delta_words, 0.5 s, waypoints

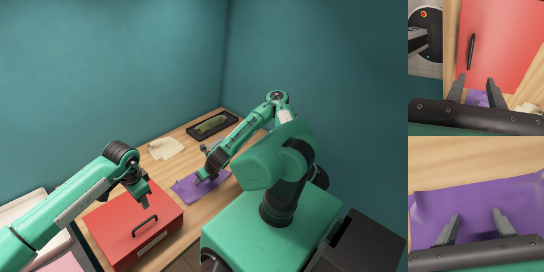R 21 824 752, -28 91 31, 74 0 68, 62. L -178 628 477, 10 99 11, -69 -1 72, 39. Base. Camera 841, 2 61 79, 100 -3 0

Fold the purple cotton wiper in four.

R right 0 tipaway 0 close 8 L right 0
